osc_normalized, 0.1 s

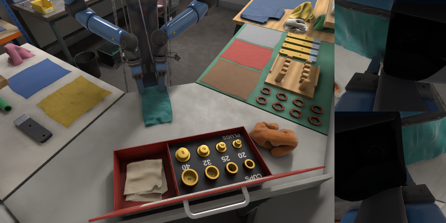R 279 -32 11, 31 11 -94, 94 12 32, 48. L 268 67 13, 33 -3 -94, -94 -11 -33, 49. Base. Camera 947 58 625, -64 4 -77, 8 100 -2

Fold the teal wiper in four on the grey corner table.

[0.010, 0.001, 0.005, 0.000, 0.000, 0.000, 0.24, 0.009, -0.003, 0.005, -0.003, 0.002, 0.000, 0.24, 0.000, 0.000, 0.000]
